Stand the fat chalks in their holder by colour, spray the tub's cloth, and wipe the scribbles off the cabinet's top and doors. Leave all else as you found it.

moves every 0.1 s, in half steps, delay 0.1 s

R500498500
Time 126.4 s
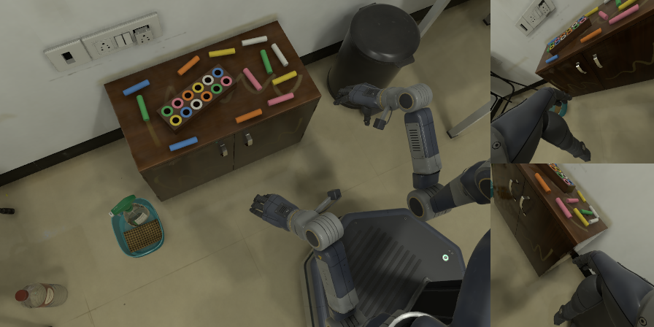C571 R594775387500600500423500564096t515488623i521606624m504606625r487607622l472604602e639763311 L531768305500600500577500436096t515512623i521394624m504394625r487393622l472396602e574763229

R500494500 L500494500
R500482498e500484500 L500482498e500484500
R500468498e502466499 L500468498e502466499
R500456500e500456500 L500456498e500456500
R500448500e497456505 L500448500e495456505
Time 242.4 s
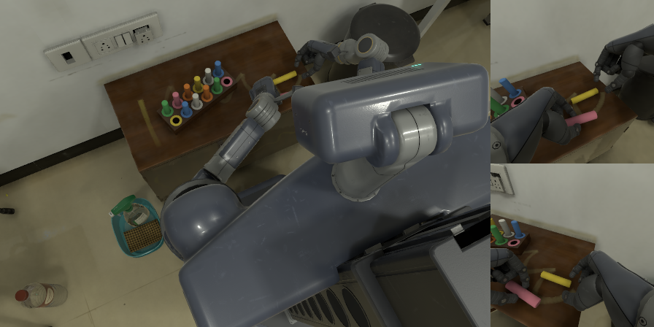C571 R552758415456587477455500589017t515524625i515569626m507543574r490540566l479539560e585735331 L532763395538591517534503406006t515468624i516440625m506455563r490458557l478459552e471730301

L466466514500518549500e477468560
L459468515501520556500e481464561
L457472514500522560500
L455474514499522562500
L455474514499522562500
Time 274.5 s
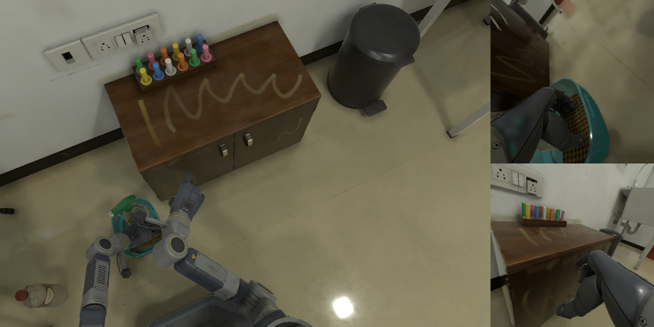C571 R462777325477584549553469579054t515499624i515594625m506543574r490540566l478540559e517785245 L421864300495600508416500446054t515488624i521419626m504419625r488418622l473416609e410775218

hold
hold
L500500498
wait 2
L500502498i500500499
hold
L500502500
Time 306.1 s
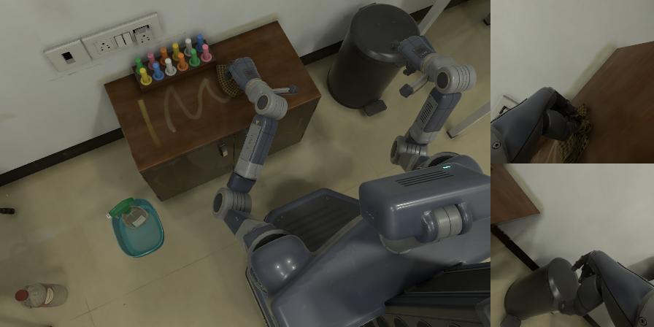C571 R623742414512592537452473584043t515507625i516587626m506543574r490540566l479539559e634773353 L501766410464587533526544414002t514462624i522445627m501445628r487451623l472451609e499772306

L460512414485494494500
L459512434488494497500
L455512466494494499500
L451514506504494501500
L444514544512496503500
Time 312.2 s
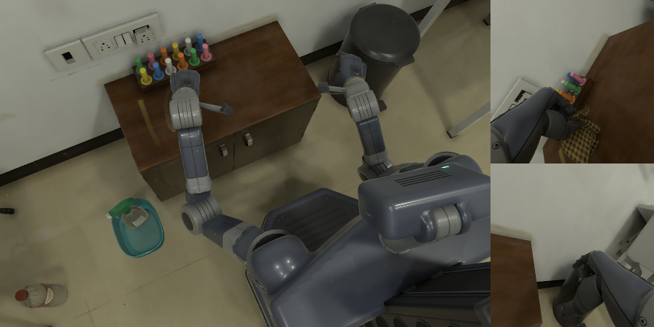C571 R571753409484589543528462588055t515499625i515595626m506543574r490540566l479539559e609782339 L471749386487598517486515402002t515463625i522445627m501446628r487452622l472451609e476759304

R422518491504530526500 L544480480474550487500
R438514493503522521500 L535484484480540491500e486460521
R458510496501516515500 L524490487485528492500
R480504497500508508500 L512494493493514496500
R494500499
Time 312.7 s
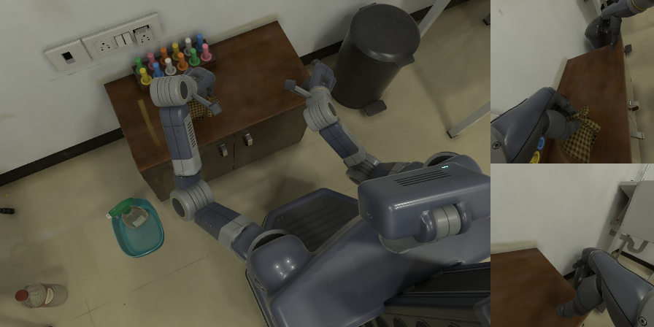C571 R554757408478584549553468579055t515499625i515595626m506543574r490540566l479539559e601780340 L480745381500600500451500413002t516463625i522445627m501447628r488453622l472451609e473749310

hold
hold
hold
hold
hold
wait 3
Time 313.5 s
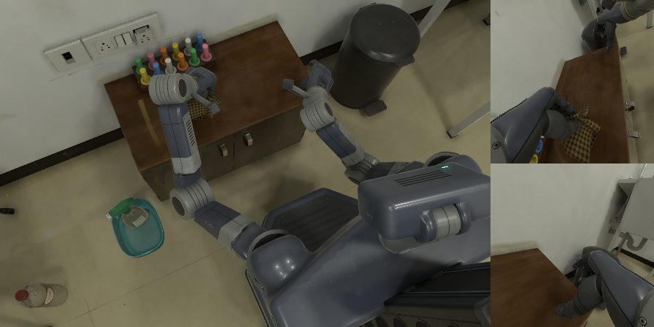C571 R554757408477584549553469579055t515499625i515595626m506543574r490540566l479539559e601780340 L481745381500600500451500413002t517463625i522445627m501447628r488453622l472451609e473749310

hold
B500501500
B498505500
B496512500
B493520500
R499498498 B491528500
B489535500
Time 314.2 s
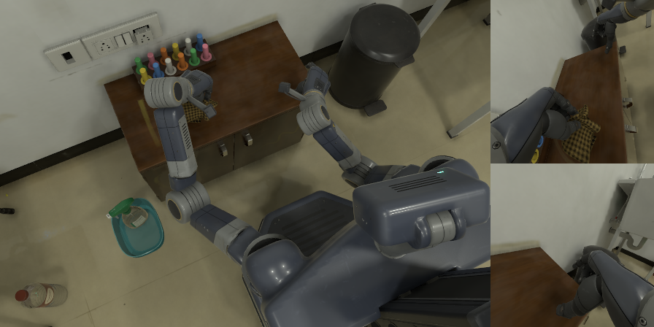C571 R549758403477584549553469579055t515499625i515595626m506543574r490540566l479539559e595780334 L476745377500600500451500413002t517463625i522445627m501447628r488453622l472451609e467749304

B486542500
B484548499
B482553499
B481557500
B480561500
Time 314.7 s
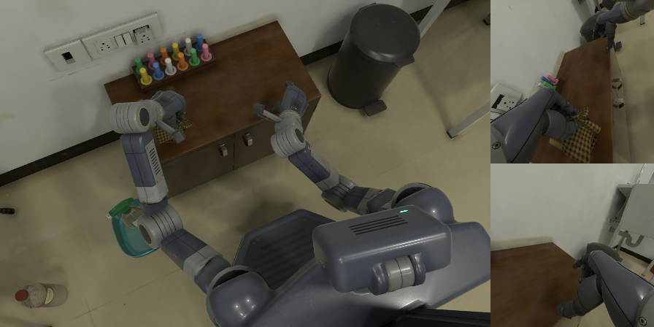C571 R529757385477584549553469579055t515499625i515595626m506543574r490540566l479539559e574780315 L456745359500600500450500413002t517463625i522445627m501447628r488453622l472451609e447749285

B479564500
B478566500
B478567500
B478566499
B479565499
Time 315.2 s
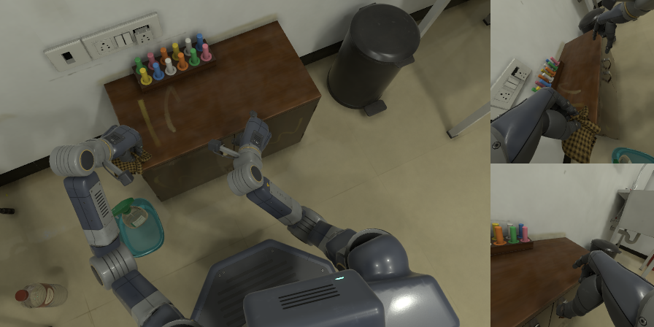C571 R502757360477584549553469579055t515499625i515595626m506543574r490540566l479539559e546780290 L429745334500600500450500413002t517463625i522445627m501447628r488453622l472451609e419749259

B479563500
B480561500
B481557500
B483552499
B485546500
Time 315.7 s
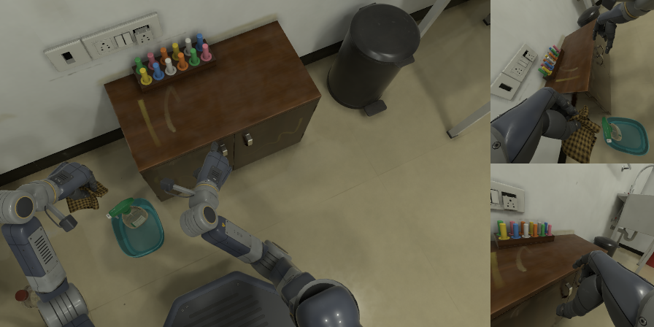C571 R476757336477584549553469579055t515499625i515595626m506543574r490540566l479539559e521780267 L403745310500600500450500413002t517463625i522445627m501447628r488453622l472451609e394749237

B487540500
B489533500
B491526499
B494518500
B497510500
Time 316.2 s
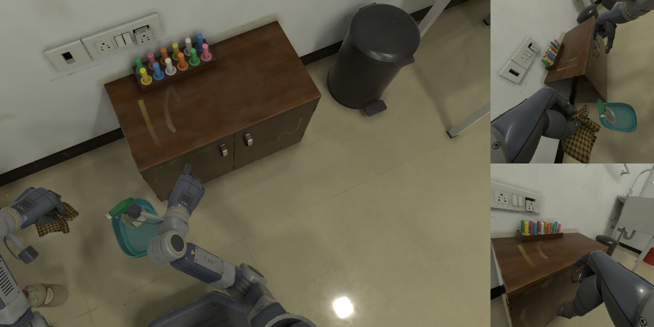C571 R462757323477584549553469578055t515499625i515595626m506543574r490540566l479539559e508780255 L389745297500600500450500413002t517463625i522445627m502447628r488453622l472451609e381749225

hold
hold
hold
hold
hold
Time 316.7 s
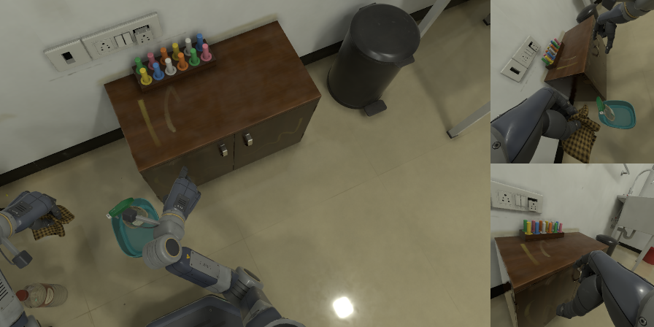C571 R461757322477584549553469578055t515499625i515595626m506543574r490540566l479539559e508780254 L387745296500600500450500413002t517463625i522445627m502447628r488453622l472451609e380749224

hold
hold
R491512494501502504500 L502518500
R479526486500502510500 L500540500
R464540479500504516500 L500564500
R455550474501506523500 L500580502
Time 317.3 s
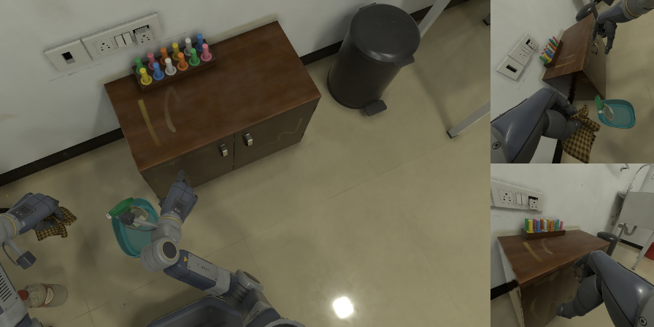C571 R456763319472582550557473577054t515499625i515595626m506543574r490540566l479539559e508782251 L387753296500600500450500413002t517463625i522445627m502447628r488453622l472451609e382755222

R448560471502506527500 L500596502
R442566467502508527500 L498604501
R440568467502508527500 L500606502
R440566467501506529500 L500604502
R442566467501506529500 L500598502
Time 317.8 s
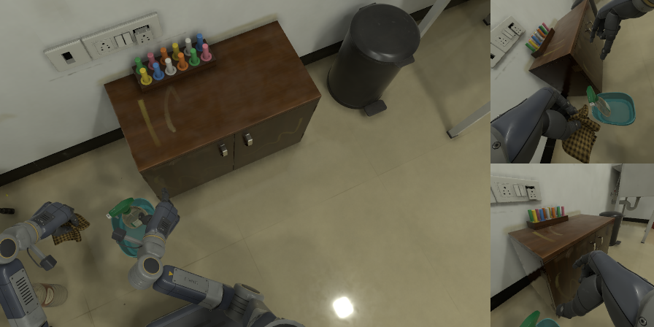C571 R439780311456572553567488573054t515499625i515595626m506543574r490540566l479539559e509785243 L387781297500600500450500413002t517463625i522445627m502447628r488453622l472451609e389768213

R442566467501508529500 L500588502
R444562468500508527500 L500568500
R449556471500506525500 L500548500
R462544478499504520500 L500524500
R473530483501502515500
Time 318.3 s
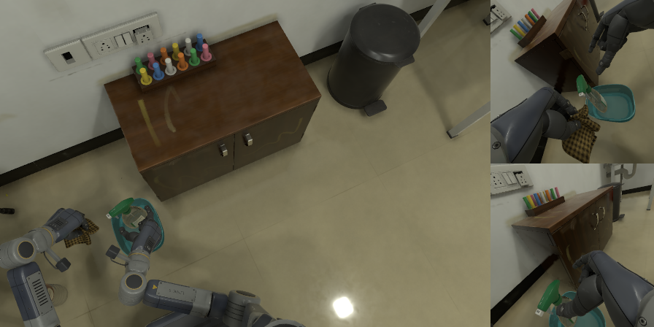C571 R424797303443560556573505568054t515499625i515595626m506543574r490540566l479539559e507785240 L387798297500600500450500413002t517463625i522445627m502447628r488453622l472451609e393773209

R486514490
R497504497500500502500
hold
hold
hold
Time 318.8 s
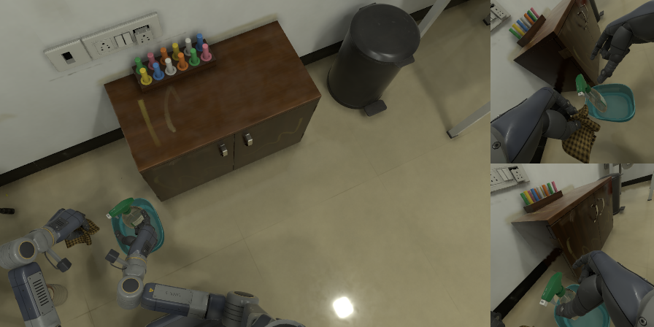C571 R423798302442559557573506568054t515499625i515595626m506543574r490540566l479539559e506785240 L387798297500600500450500413002t517463625i522445627m502447628r488453622l472451609e393773209

hold
hold
R502498500
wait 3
R495510505t500501500
R489524512t500508501i500493501m500500498r500500499l500500499
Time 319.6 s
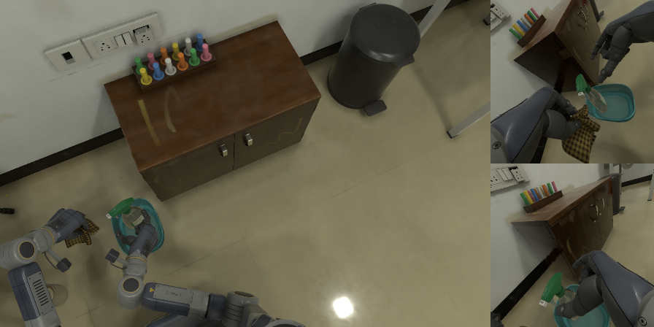C571 R422800303442559557573506568054t515500625i515594626m506543574r490540566l479539559e506785240 L387798297500600500450500413002t517463625i522445627m502447628r488453622l472451609e393773209

R483538518t500502500i500499500m500501500r500501500l501500500
R478546523t500510501i500491501m500500498r500501498l501500499
R475550527t500498499i500502499m500500501r500500501l500500501
R475550525t500502500i500499500r500499500l500500501
R478542523500498502500t500512499i500489500m500500498r500500498l500500498
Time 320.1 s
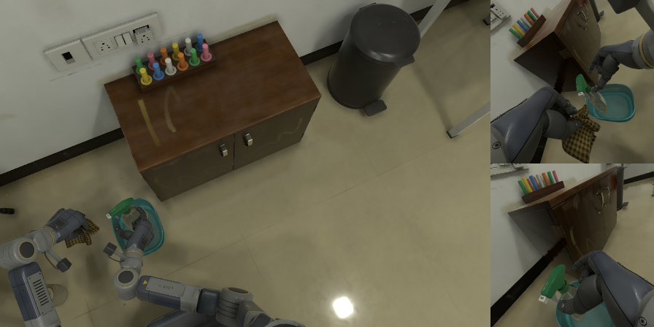C571 R416813310442559557573506568045t515506625i515589626m506544574r490540565l479539559e501782243 L387798297500600500450500413002t517463625i522445627m502447628r488453622l472451609e393773209

R478534521t500501499i500499499m500500501r500500501l501500500
R481528520i500502499m500500501r500500501l500500501
R481524518t500495500i500504499
R486518513
R491512510
